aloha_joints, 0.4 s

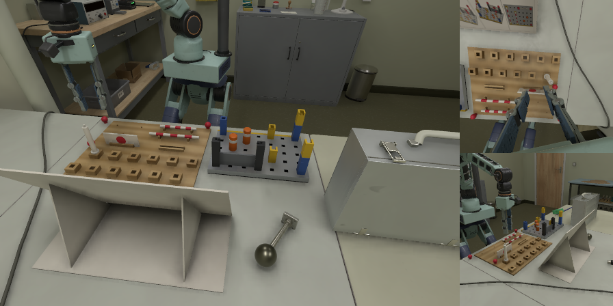R joints 30 39 36 81 -23 68 -19, 588 -65 206, 0 0 -100, 47 -88 0, 38. Torso joints 279. Base. Camera 1093 473 533, -76 -18 -63, -26 97 3
[0.519, 0.673, 0.630, 1.411, -0.408, 1.187, -0.329, 0.28, 0.279, 0.000, 0.000, 0.000]

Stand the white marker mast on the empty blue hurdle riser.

[0.553, 0.758, 0.610, 1.344, -0.444, 1.169, -0.312, 0.28, 0.279, 0.000, 0.000, 0.000]
